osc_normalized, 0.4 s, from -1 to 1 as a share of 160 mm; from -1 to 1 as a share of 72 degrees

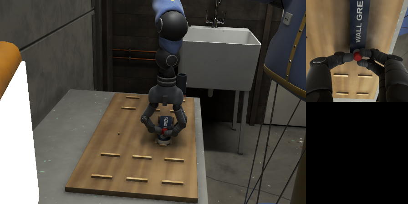R 639 136 54, 0 -1 -100, -97 26 0, 9, tips 0 -19 159, 15 15 160, -15 11 160. Base. Camera 865 1174 606, -16 -91 -38, -99 16 4

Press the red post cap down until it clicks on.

[0.002, 0.000, -0.042, 0.000, 0.000, 0.000, 1.00, 0.000, 0.000, 0.000, 0.000, 0.000, 0.000, 0.000, 0.000, 0.000, 0.000, 0.000, 0.000]
